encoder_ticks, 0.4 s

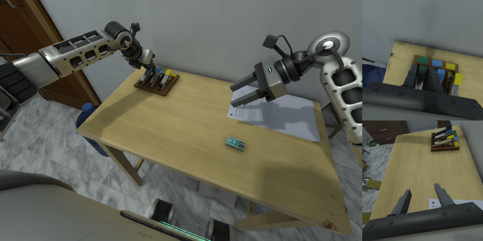R joints 51 23 -38 87 -94 90 -52, 479 -32 113, -10 70 -71, 99 13 0, 60. L joints 62 51 -63 80 -119 58 22, 621 327 54, 57 -7 -82, -11 -99 0, 28. Torso joints 304. Base. Head 18 52. Camera 111 23 420, 58 18 -79, 30 -95 0
2633,2304,1621,3033,978,3073,1460,60,2759,2631,1327,2958,689,2709,2295,28,304,0,0,2048,2248,2643

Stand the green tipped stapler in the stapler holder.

2633,2304,1621,3033,979,3073,1460,60,2792,2672,1347,3030,710,2773,2312,60,304,0,0,2048,2248,2643
